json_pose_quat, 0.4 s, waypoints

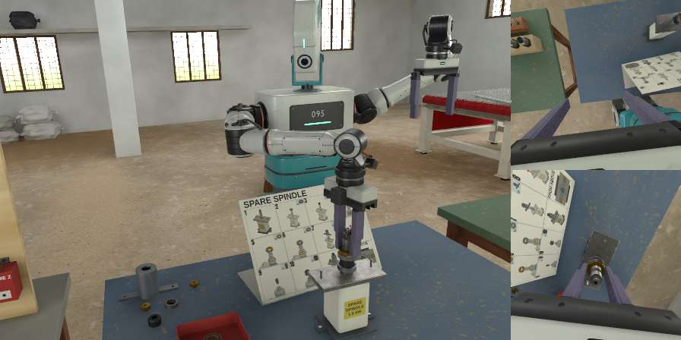R 587 -150 220, 0 0 -100, 98 21 0, 42. L 341 300 478, 0 0 -100, 0 -100 0, 128. Base. Camera 1348 -641 689, -91 31 -29, 33 94 -4
{"right": {"position": [0.587, -0.150, 0.220], "rotation": [0.001, 0.629, 0.778, 0.001], "gripper": 0.042}, "left": {"position": [0.341, 0.300, 0.478], "rotation": [0.000, 1.000, 0.000, 0.000], "gripper": 0.128}, "base": [0.000, 0.000, 0.000]}

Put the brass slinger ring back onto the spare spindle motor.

{"right": {"position": [0.587, -0.150, 0.219], "gripper": 0.057}, "left": {"position": [0.342, 0.300, 0.477]}}
